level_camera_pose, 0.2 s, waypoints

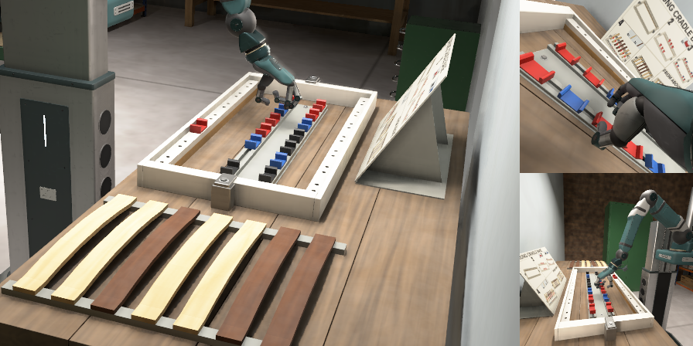R 85 603 1792, -5 100 2, 96 5 -28, 22, tips 16 21 106, 17 73 108, 6 44 75. Base. Camera 649, 3 40 92, 100 -7 0
R521651698495600502596505472022t500500500i500500500m500500500 B500500500

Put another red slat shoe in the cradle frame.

Rt501501500i500501501m500500499 B592500499
